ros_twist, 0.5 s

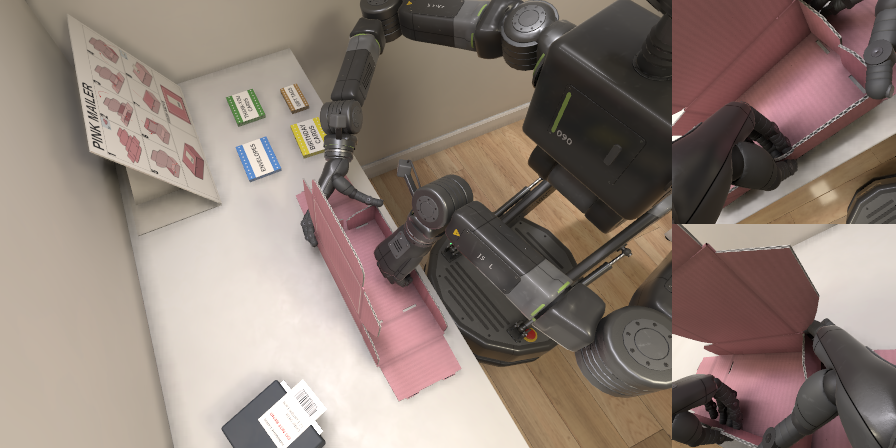R 519 -154 60, -5 91 -41, 96 -7 -27, 96, tips 15 -27 113, 20 126 110, 4 127 111, -12 129 106, -30 123 86. L 465 -44 24, -32 4 -95, -94 14 32, 0, tips 16 -39 124, 20 -52 124, 4 -53 123, -12 -51 120, -27 -52 109. Base. Camera 731 202 781, -23 -45 -86, -85 52 -5

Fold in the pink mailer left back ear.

right_twist: {linear: {x: 0.002, y: 0.012, z: -0.034}, angular: {x: -0.02, y: -0.28, z: -0.12}}
right_gripper: {position: 0.096}
right_thumb: {thumb_x: 0.000, thumb_y: 0.000, thumb_z: 0.000}
right_index: {index_x: 0.000, index_y: 0.002, index_z: -0.002}
right_middle: {middle_x: 0.000, middle_y: 0.000, middle_z: 0.000}
right_ring: {ring_x: -0.002, ring_y: -0.004, ring_z: 0.003}
right_little: {little_x: 0.000, little_y: 0.000, little_z: 0.000}
left_twist: {linear: {x: 0.000, y: 0.000, z: 0.000}, angular: {x: 0.00, y: 0.00, z: 0.00}}
left_gripper: {position: 0.000}
left_thumb: {thumb_x: 0.000, thumb_y: 0.000, thumb_z: 0.000}
left_index: {index_x: 0.000, index_y: 0.000, index_z: 0.000}
left_middle: {middle_x: 0.000, middle_y: 0.000, middle_z: 0.000}
left_ring: {ring_x: 0.000, ring_y: 0.000, ring_z: 0.000}
left_little: {little_x: 0.000, little_y: 0.000, little_z: 0.000}
cmd_vel: {linear: {x: 0.000, y: 0.000}, angular: {z: 0.000}}
